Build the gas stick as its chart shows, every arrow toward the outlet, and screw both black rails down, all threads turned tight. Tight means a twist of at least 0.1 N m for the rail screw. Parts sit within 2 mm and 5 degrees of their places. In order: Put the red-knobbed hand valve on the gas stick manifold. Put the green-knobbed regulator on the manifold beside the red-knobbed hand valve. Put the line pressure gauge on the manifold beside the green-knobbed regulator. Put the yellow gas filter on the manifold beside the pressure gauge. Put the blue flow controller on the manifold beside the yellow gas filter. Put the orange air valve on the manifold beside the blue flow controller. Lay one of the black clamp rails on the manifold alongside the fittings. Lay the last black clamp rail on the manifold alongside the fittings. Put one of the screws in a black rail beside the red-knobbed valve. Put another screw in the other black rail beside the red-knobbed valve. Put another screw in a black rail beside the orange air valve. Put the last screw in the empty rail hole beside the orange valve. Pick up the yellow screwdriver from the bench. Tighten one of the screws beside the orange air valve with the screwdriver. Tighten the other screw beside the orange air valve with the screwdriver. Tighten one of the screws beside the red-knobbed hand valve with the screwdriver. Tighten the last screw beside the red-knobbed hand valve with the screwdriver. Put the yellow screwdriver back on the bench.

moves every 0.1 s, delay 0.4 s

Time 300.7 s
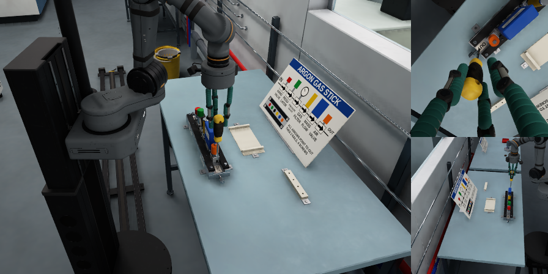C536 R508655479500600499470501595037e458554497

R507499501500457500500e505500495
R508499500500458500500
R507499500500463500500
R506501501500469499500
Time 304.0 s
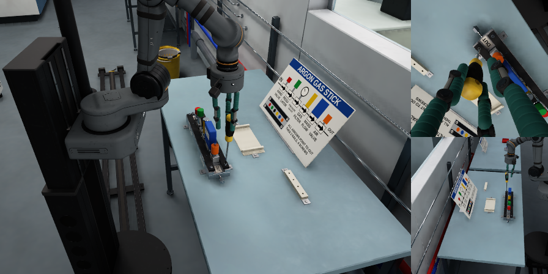C536 R515658480501600500404501474037e465554491

hold
hold
R500501500
R500503500500504500500
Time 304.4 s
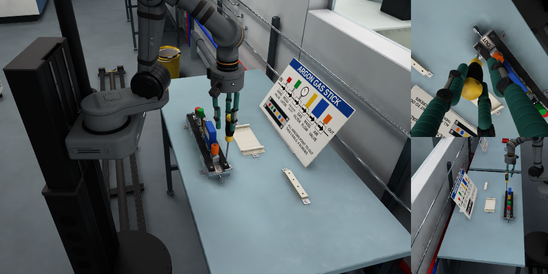C536 R515658480501600500404501474037e464554491

R499503500500525500500
R499503501500547501500
R500503501500557501500
R500503501500559501500
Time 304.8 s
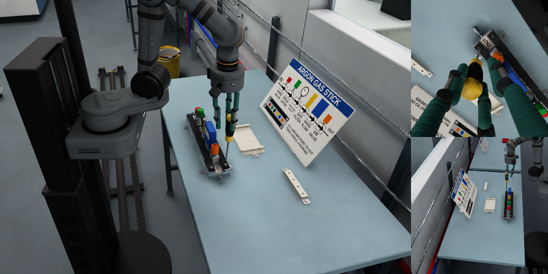C536 R515658480501600500403501474037e464554491

R500502500501559500500
R499502500501559500500
R500502501500559501500
R501502501500559501500
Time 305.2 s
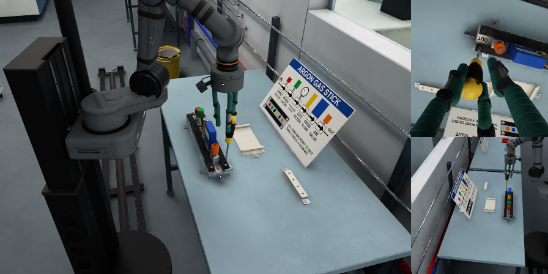C536 R515658481501600500409501542037e465555493

R500502501500559501500
R500502500501559500500
R500502500501559500500
R501502500501559501500
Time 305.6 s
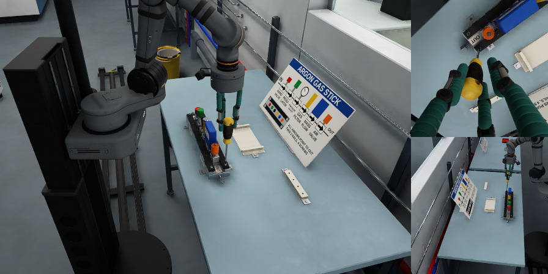C536 R515659481500600500476500597037e465555495

R501502501500559501500
R501502500500559501500
R500502499501559500500
R500502499501559500500
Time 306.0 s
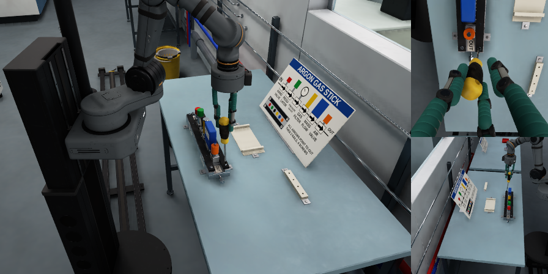C536 R515659481500600500561500579037e466556497

R501502499500559500500
R501502499500559501500
R500502498501559500500
R499502498500559500500
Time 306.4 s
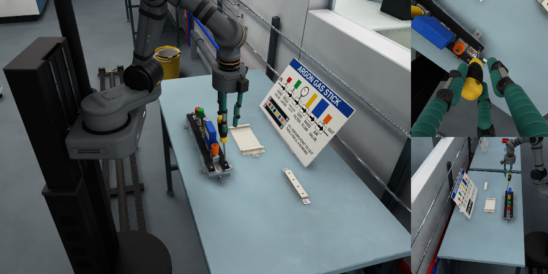C536 R516659481500600500600500502037e466556498

R499502499500559500500
R499502499500555500500
R500502499500535501500
hold
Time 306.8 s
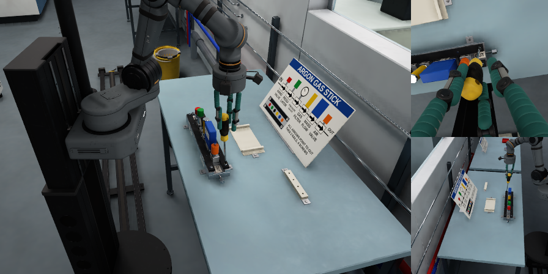C536 R516659480500600501564500423037e467557498

hold
hold
hold
R499498500
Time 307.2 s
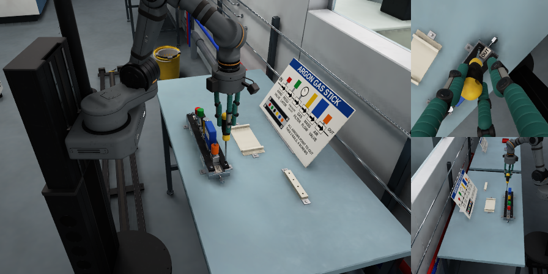C536 R516659480500600501506501400037e467557499

R499495500499496500500
R500495500499475500500
R501497501500453500500
R501500501500444500500e501501501
R501500501500442500500
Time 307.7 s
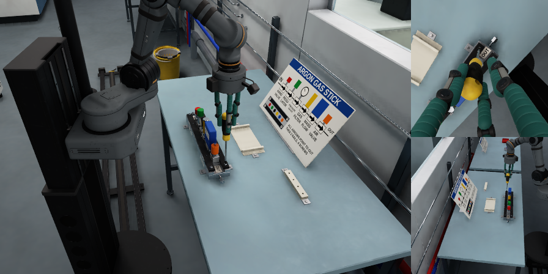C536 R516659480500600501506501400037e466557499

R499499502499441500500
R499500501499441500500
R500500500500442500500
R500500500500442500500
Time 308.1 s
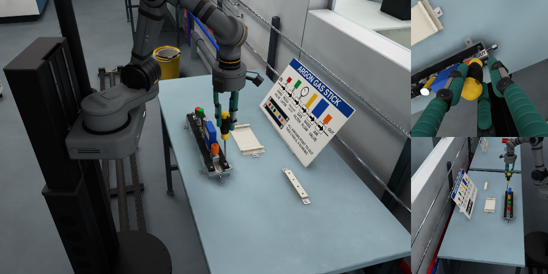C536 R516657480500600500560500420037e466557499

R499500501500441501500
R499500501500441501500
R499500500500442500500
R499500500500442500500
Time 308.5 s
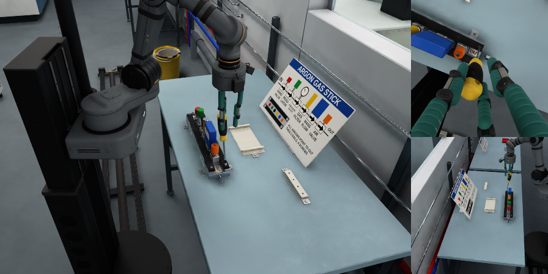C536 R516657481500600499600500497037e466556499

R498500499500441500500
R499500499499441500500
R499500499499442500500
R499500499500442501500
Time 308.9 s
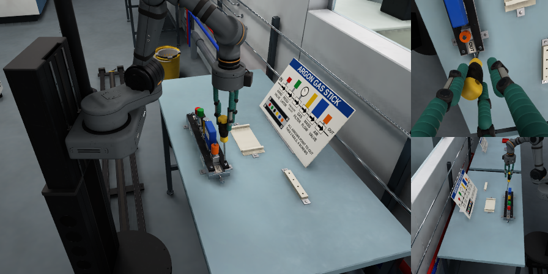C536 R515657481500600500565500576037e465556498

R500500499500441501500
R500500499500441500500e500500497
R500500499499442500500
R500499500499442500500
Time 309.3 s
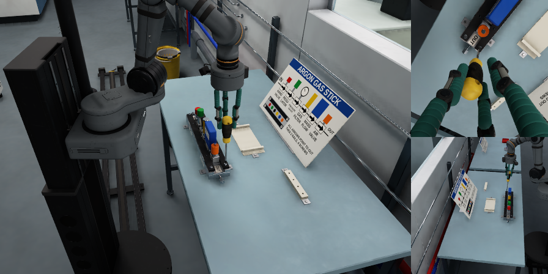C536 R515657481501600499481501598037e464555496

R500500499499441500500
R501500498500445500500
R500500499500466500500
hold
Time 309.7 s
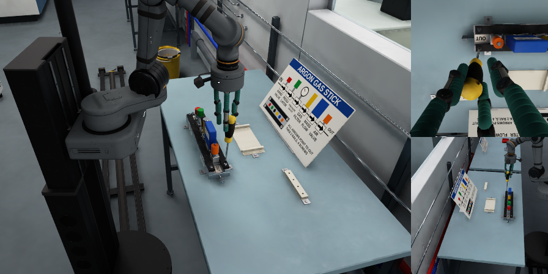C536 R515657480500600500412500547037e464554494

R500500501500499500500
hold
hold
R500499500
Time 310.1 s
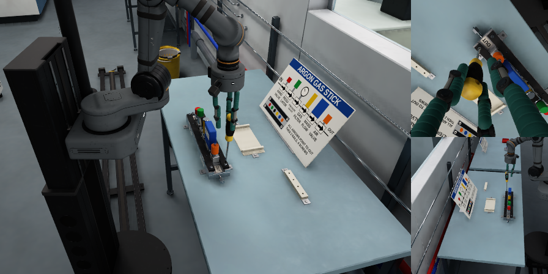C536 R515657480500600500403500475037e464554491

hold
hold
hold
hold
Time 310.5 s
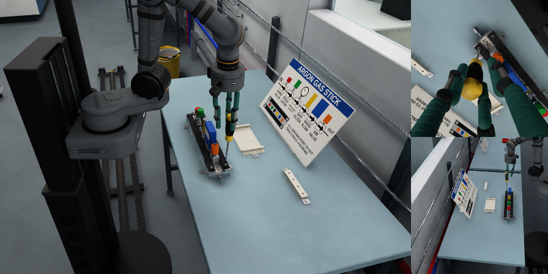C536 R515657480500600500403500474037e464554491

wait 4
R500500500
R500503501
R500505501
R500505501
R500504500500504500500
R500503500500524500500
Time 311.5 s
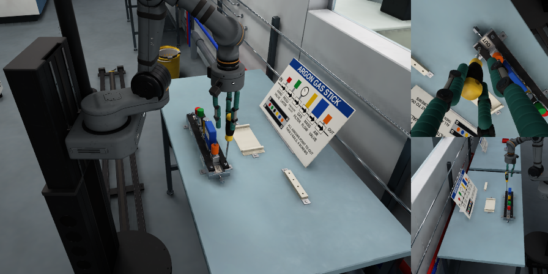C536 R515657480500600500403500474037e464554491

R500503500500547500500
R500503501500557501500
R500503500501559500500
R499503500501559500500
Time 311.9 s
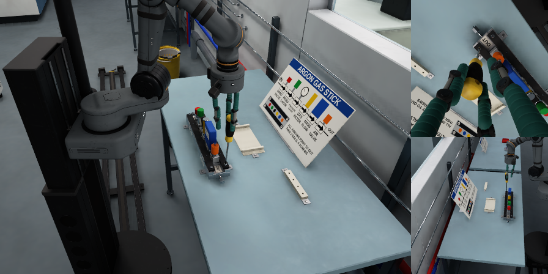C536 R515659480501600500402501481037e465554491

R500503501500559500500
R500503501500559501500
R501503500501559501500
R500503500501560500500
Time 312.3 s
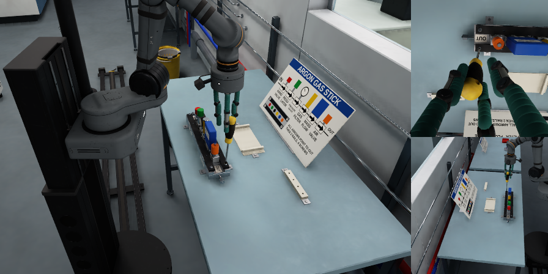C536 R515659481501600500421500561037e465555493

R500503500500560500500
R501503501500559501500
R501503500500559501500
R501503500501559500500
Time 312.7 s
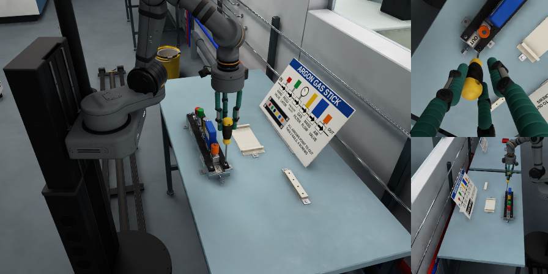C536 R515659481500600500498500600037e466555495

R500503499501559500500
R501503499501560500500
R501503499500560500500
R501503499500559500500
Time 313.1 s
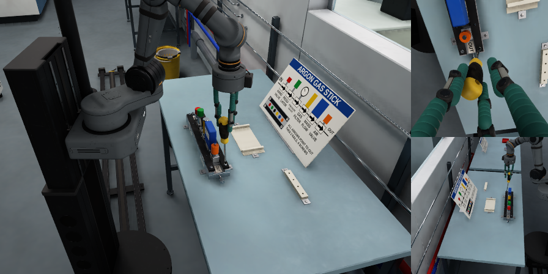C536 R516659481500600500577500564037e466556497

R500503499501559500500
R500503498501559500500
R500503499500559500500
R500503499500559500500
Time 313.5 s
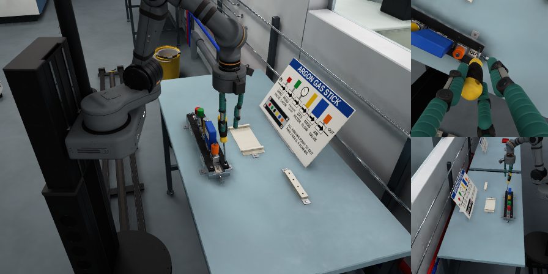C536 R516659481500600500598500480037e467556498

R499503499500556500500e499505504
R500503499500535500500
hold
R500503499500502500500
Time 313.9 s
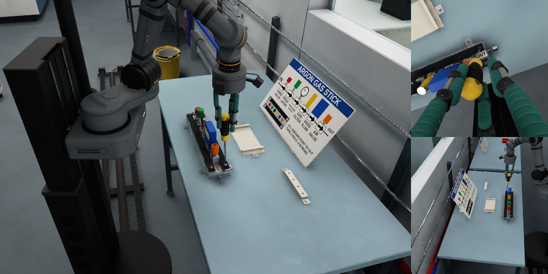C536 R516659480500600500546500411037e467557498

hold
hold
R500499500
R500496500499496500500
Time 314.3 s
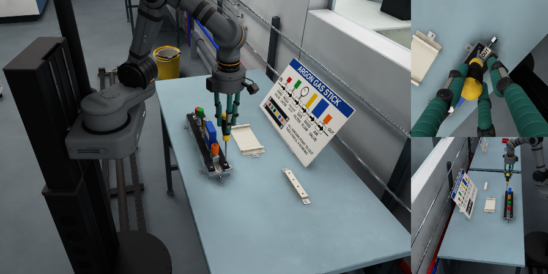C536 R516659480500600500506500400037e467558500

R500495500499475500500
R500497501499453500500
R501500501500444500500
R501501501500442501500
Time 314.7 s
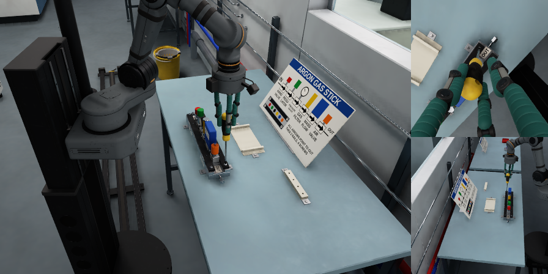C536 R516659480500600501506501400037e466558499

R500500501500441500500
R500499501500441500500
R499499501500442500500
R499500500500442500500
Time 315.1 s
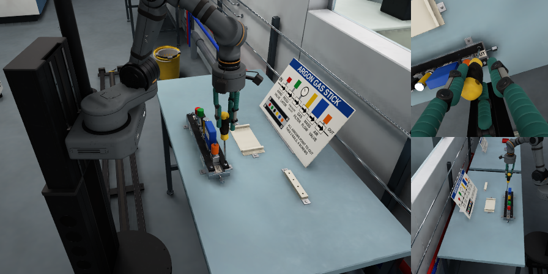C536 R516658480500600500569500427037e466557499

R499501500500442500500
R499500500499441500500
R499500500499441500500
R499500500500442501500
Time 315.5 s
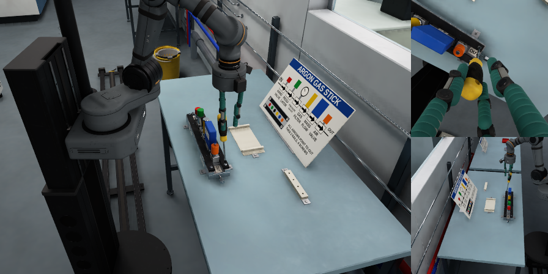C536 R516658481500600500600500508037e466557499

R499500500500442501500
R499500499500441500500e499500499
R499500499500441500500
R499499500499442500500
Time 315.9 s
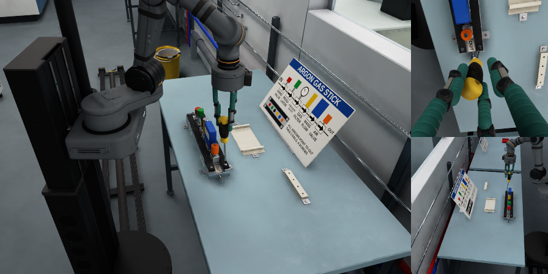C536 R515658481500600499556500583037e465556497

R500500499499442500500
R500500499500441501500
R500500499500441500500
R500500499500441500500
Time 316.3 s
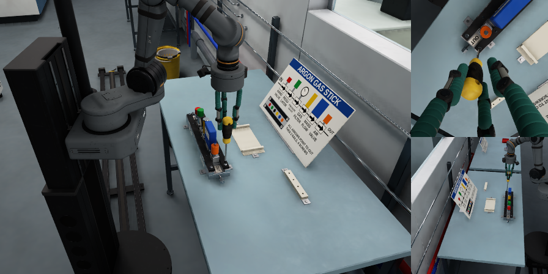C536 R515658481500600500470500595037e465555496

R500500499499442500500
R500500499499446500500
R500500500500466500500
hold
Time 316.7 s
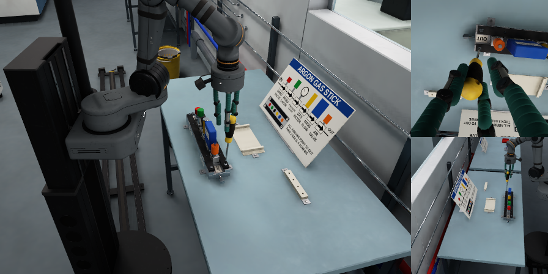C536 R515658480500600500407500536037e465555493

hold
R500500500500500500500
hold
hold
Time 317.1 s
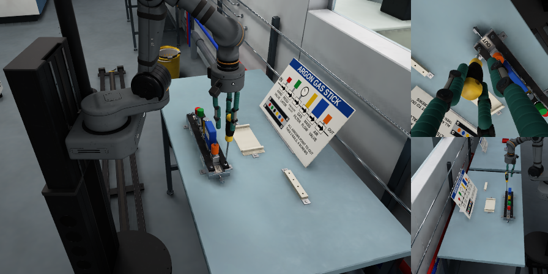C536 R515658480500600500404500474037e464554490

hold
hold
hold
hold
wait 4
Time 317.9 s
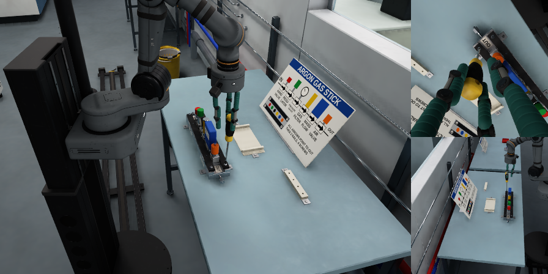C536 R515658480500600500404500474037e464554490

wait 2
R500502501
R501504501
R501504501
R500504500500504500500
R499503500500525500500
R499503501500547500500
R500503501500557501500
R500503501500559501500
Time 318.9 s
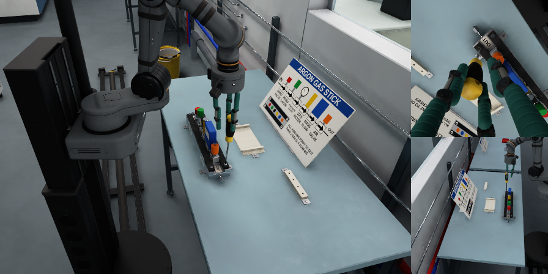C536 R515659480500600500403500474037e465554490

R500503500501559500500e503502510
R499503500501559500500
R500503501500560500500
R500503501500559501500
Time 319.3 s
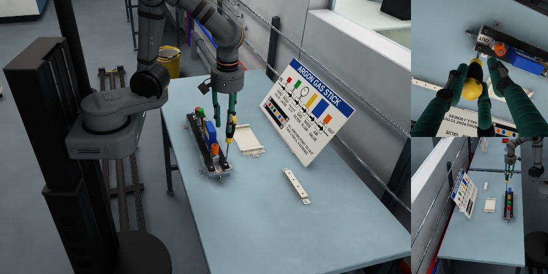C536 R515659481501600500405501532037e465555492

R501503500501559501500
R500503500501559500500
R500503501500559500500
R501503501500560501500
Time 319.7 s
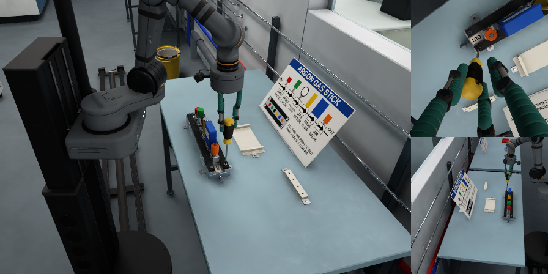C536 R515659481501600500466501594037e465555496

R501503500501560501500
R501503499501559500500
R500503499501559500500
R501503500501559500500
